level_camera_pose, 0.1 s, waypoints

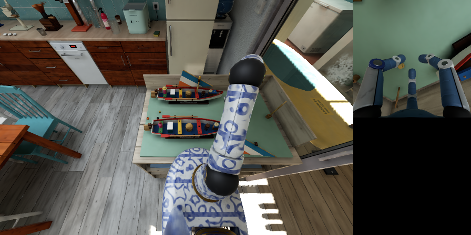R 376 630 528, -1 100 -1, -38 0 92, 33, tips 0 -25 146, 21 12 146, -21 12 147. Base. Head 0 57. Camera 1594, 0 84 55, 100 0 0
R594658382499600499462500592033t500500500i500500500m500500500 B500500500 E500500

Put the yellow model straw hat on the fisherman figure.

R614666389499600500474499597033m499500500
